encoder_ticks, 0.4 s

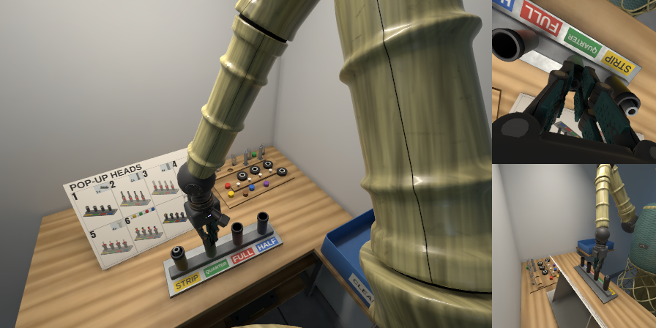R joints 144 6 26 133 -53 -25 53, 514 -68 146, 0 0 -100, -27 96 0, 13. Torso joints 653. Base. Camera 129 -33 713, 72 -30 -63, -38 -93 0
3689,2122,2342,3558,1449,1759,2646,13,653,0,0,2048

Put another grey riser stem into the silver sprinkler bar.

3692,2124,2344,3559,1452,1756,2644,30,653,0,0,2048
